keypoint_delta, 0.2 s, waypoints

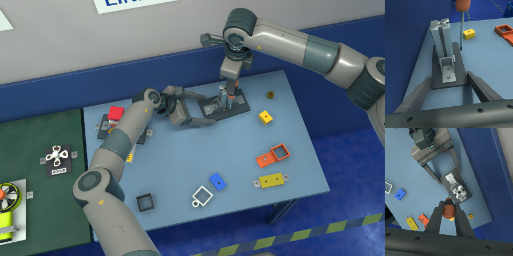R 95 917 580, 0 100 1, 37 -1 93, 27. L 17 1105 599, 71 67 24, 32 0 -95, 94. Base. Camera 1123, -3 90 43, 100 3 0

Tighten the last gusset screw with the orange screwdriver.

R531501515537499512462500487 L500501500498499506502499494 B501501499
